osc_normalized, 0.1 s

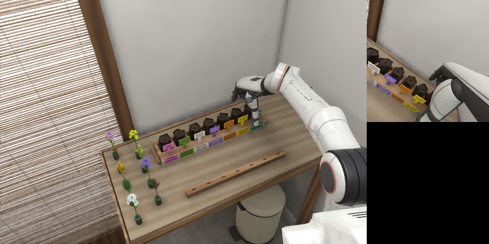R 690 -103 141, 12 1 -99, 99 10 12, 97, tips 22 -15 175, 21 144 178, 9 61 105, -14 57 94, -30 55 85. Base. Camera -79 356 918, 70 -19 -68, -33 -94 -8

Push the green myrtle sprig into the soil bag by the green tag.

[-0.001, 0.047, 0.020, 0.000, 0.000, 0.000, -0.28, -0.001, 0.059, 0.005, 0.000, -0.054, 0.011, 0.000, 0.000, 0.000, 0.000, 0.000, 0.000, 0.000, 0.000, 0.000, 0.000, 0.000, 0.000]
